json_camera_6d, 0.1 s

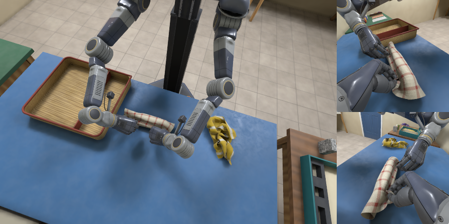R -179 50 825, 6 5 100, 93 37 -7, 0, tips 16 39 124, 21 54 126, 4 52 126, -13 47 121, -27 49 110. L -42 96 815, 5 5 100, 96 27 -6, 0, tips 15 -45 123, 21 -59 125, 3 -56 126, -12 -53 121, -28 -55 109. Base. Camera 817, 9 -44 -89
{"right": {"position": [-0.179, 0.050, 0.825], "rotation": [0.368, -0.930, 0.024, 0.928, 0.365, -0.069], "gripper": 0.000, "thumb": [0.016, 0.039, 0.124], "index": [0.021, 0.054, 0.126], "middle": [0.004, 0.052, 0.126], "ring": [-0.013, 0.047, 0.121], "little": [-0.027, 0.049, 0.110]}, "left": {"position": [-0.042, 0.096, 0.815], "rotation": [0.275, -0.961, 0.037, 0.960, 0.272, -0.062], "gripper": 0.000, "thumb": [0.015, -0.045, 0.123], "index": [0.021, -0.059, 0.125], "middle": [0.003, -0.056, 0.126], "ring": [-0.012, -0.053, 0.121], "little": [-0.028, -0.055, 0.109]}, "base": [0.000, 0.000, 0.000]}

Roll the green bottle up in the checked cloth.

{"right": {"position": [-0.184, 0.064, 0.831], "rotation": [0.372, -0.919, 0.134, 0.928, 0.365, -0.074], "gripper": 0.000, "thumb": [0.017, 0.052, 0.119], "index": [0.021, 0.045, 0.123], "middle": [0.005, 0.047, 0.123], "ring": [-0.013, 0.047, 0.121], "little": [-0.027, 0.049, 0.110]}, "left": {"position": [-0.045, 0.111, 0.823], "rotation": [0.279, -0.949, 0.147, 0.960, 0.273, -0.056], "gripper": 0.000, "thumb": [0.016, -0.055, 0.119], "index": [0.021, -0.054, 0.123], "middle": [0.004, -0.051, 0.124], "ring": [-0.012, -0.053, 0.121], "little": [-0.028, -0.055, 0.109]}, "base": [0.000, 0.000, 0.000]}
